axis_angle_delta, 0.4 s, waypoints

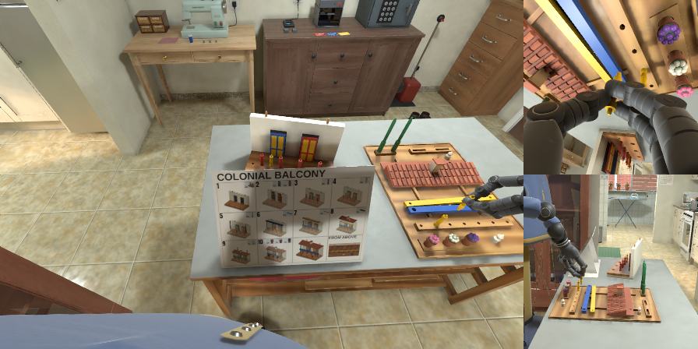R 719 -406 920, 25 42 -87, -97 18 -19, 0, tips 0 -12 175, 15 2 174, -15 14 178. Base. Camera 126 20 1481, 60 25 -76, 38 -93 -1

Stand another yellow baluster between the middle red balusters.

position: 0.2 14.9 2.9; rotation: 0.50 0.62 0.61 0.2; thumb: 0.0 0.9 -0.4; index: 0.0 -0.1 -0.1; middle: 0.0 -1.4 -0.6
base: 0.0 0.0 0.0
